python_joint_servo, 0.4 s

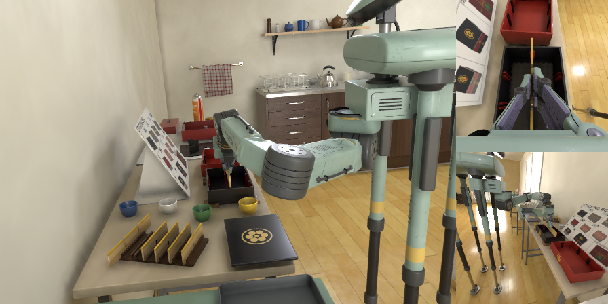R joints -59 96 78 132 -110 -54 -169, 593 -205 893, 9 -65 -75, -99 -14 0, 3. Torso joints 575. Base. Camera 506 981 1290, 6 -96 -28, -100 -5 -7
arm.servo_j([-1.038, 1.682, 1.360, 2.303, -1.917, -0.940, -2.957])
arm.gripper.move(0.003)
torso.move(0.575)
base.move(0.000, 0.000, 0.000)

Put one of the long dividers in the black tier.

arm.servo_j([-1.053, 1.652, 1.394, 2.318, -1.885, -0.916, -2.944])
arm.gripper.move(0.000)
